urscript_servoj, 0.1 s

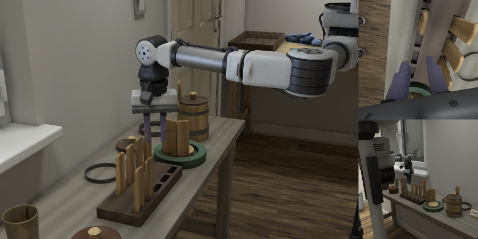R joints -85 90 88 96 -91 -92 54, 664 322 180, 0 -2 -100, 90 43 -1, 26. Torso joints 647. Base. Camera 229 1261 613, 34 -87 -35, -93 -37 0
servoj([-1.4908, 1.5755, 1.5353, 1.6720, -1.5947, -1.6061, 0.9438])
rq_move(195)
set_torso([0.647])
set_base([0.000, 0.000, 0.0000])

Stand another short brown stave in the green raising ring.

servoj([-1.4990, 1.5581, 1.5321, 1.5888, -1.5647, -1.6094, 1.3186])
set_torso([0.649])
